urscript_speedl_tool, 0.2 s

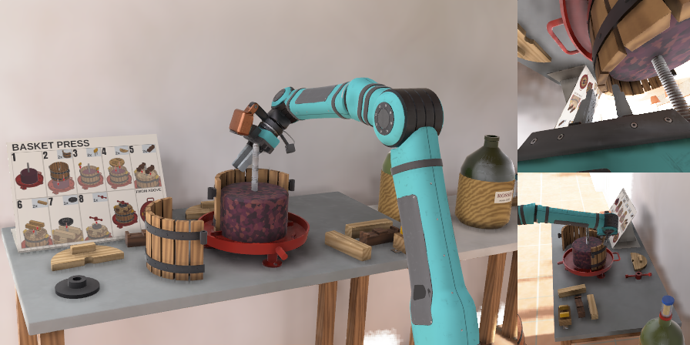R -38 449 1774, -61 73 -30, 43 -1 -90, 31. Base. Camera 660, 1 26 97, 100 -4 0

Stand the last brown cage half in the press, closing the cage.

speedl(in_tool([-0.158, 0.014, -0.044, 0.24, 0.00, 0.26]), a=5)
rq_move(174)
set_base([0.000, 0.000, 0.00])
